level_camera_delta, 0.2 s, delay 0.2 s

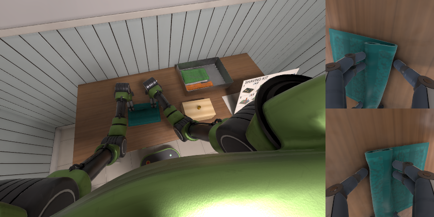R -76 832 439, 5 94 -33, 16 -33 -93, 50, tips 0 -33 146, 12 33 147, -12 33 147. L -243 831 413, 7 95 -31, -22 32 92, 56, tips 0 37 146, 12 -36 146, -12 -36 147. Base. Camera 859, 0 90 43, 100 0 0

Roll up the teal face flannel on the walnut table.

R501502499503500500487t500509498i500493500m500493500 L500503497503500501481t500488498i500510499m500511499 B500500500
